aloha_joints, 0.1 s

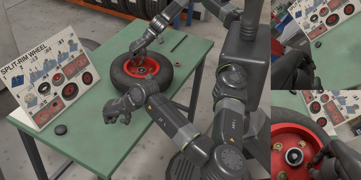R joints 111 35 -111 111 -111 47 -128, 489 -53 82, 0 0 -100, 82 57 0, 7, tips 15 30 124, 16 60 125, 6 44 74, -10 40 66, -21 39 60. L joints 101 100 -79 126 82 -71 28, 372 420 170, 1 0 -100, -100 0 -1, 9, tips 18 -30 106, 18 -65 108, 6 -43 74, -10 -40 66, -22 -39 59. Torso joints 248. Base. Camera 42 1039 940, 29 -69 -66, -92 -39 0
[1.767, 1.738, -1.381, 2.192, 1.438, -1.246, 0.482, 0.10, 0.018, -0.030, 0.106, 0.018, -0.065, 0.108, 0.006, -0.043, 0.074, -0.010, -0.040, 0.066, -0.022, -0.039, 0.059, 1.931, 0.618, -1.942, 1.937, -1.943, 0.828, -2.230, 0.07, 0.015, 0.030, 0.124, 0.016, 0.060, 0.125, 0.006, 0.044, 0.074, -0.010, 0.040, 0.066, -0.021, 0.039, 0.060, 0.248, 0.000, 0.000, 0.000]

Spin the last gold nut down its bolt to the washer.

[1.766, 1.740, -1.383, 2.190, 1.439, -1.244, 0.479, 0.10, 0.018, -0.030, 0.106, 0.018, -0.064, 0.108, 0.006, -0.043, 0.074, -0.010, -0.040, 0.066, -0.022, -0.039, 0.059, 1.926, 0.587, -1.932, 1.942, -1.963, 0.844, -2.187, 0.09, 0.015, 0.030, 0.124, 0.015, 0.063, 0.126, 0.007, 0.044, 0.074, -0.010, 0.040, 0.066, -0.021, 0.039, 0.059, 0.248, 0.000, 0.000, 0.000]
